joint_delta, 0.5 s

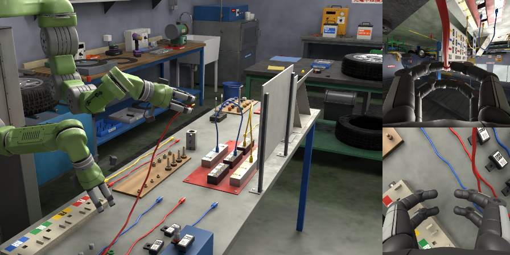R joints -9 -36 81 57 48 -109 80, 476 -78 87, 18 26 -95, 82 -57 0, 27, tips 19 -22 130, 18 22 131, -18 21 130, -18 -22 130. L joints -27 7 66 45 -31 -112 7, 647 169 369, 55 75 -35, -81 59 0, 9, tips 19 13 130, 18 -12 131, -18 -5 129, -18 5 130. Torso joints 804. Base. Camera 1200 -909 720, -43 84 -34, 89 46 1

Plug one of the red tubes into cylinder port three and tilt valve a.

R486504496497501511501501i500500500m500500500r500500499 L482542535510464575359491t499490494i500516490m500512492r500487491 B500500500
